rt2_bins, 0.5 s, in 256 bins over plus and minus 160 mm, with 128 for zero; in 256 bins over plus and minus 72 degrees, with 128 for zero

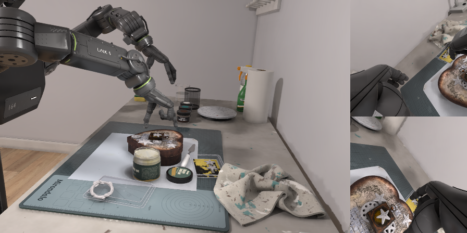R 593 -56 113, 0 0 -100, 93 36 0, 53, tips 13 -5 104, 12 85 105, 5 36 62, -8 34 55, -18 33 50. L 553 99 218, 0 0 -100, -100 0 0, 81, tips 13 10 103, 18 -89 104, 3 -90 105, -11 -90 102, -24 -88 86. Camera 720 -884 397, -10 95 -29, 99 12 5

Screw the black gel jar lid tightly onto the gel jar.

0 161 75 128 128 128 64 64 127 126 127 128 130 127 128 128 128 128 128 128 128 128 128 128 128 128 128 128 128 0 128 128 128 128 128 128 128 128 128 128 128 128 128 128 128
